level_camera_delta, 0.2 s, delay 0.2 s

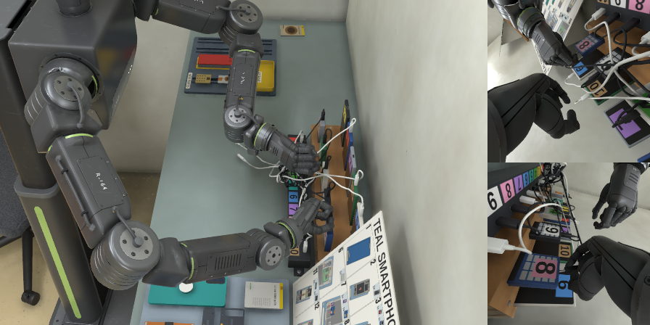R 200 979 799, 91 41 10, 6 -36 93, 0, tips 5 37 86, 16 45 92, 6 38 53, -8 36 46, -19 35 43. L 174 913 923, 98 14 13, -13 0 99, 6, tips 14 -26 90, 15 -53 92, 5 -37 62, -9 -34 55, -18 -32 50. Base. Camera 1109, 0 71 71, 100 0 0

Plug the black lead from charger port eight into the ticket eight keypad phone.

R500509496499500500500t514521484i506474475m500500500r499500500l501500500 L501500499500500500501t500500500i500500499m500500500r500500499l501500499 B500500500
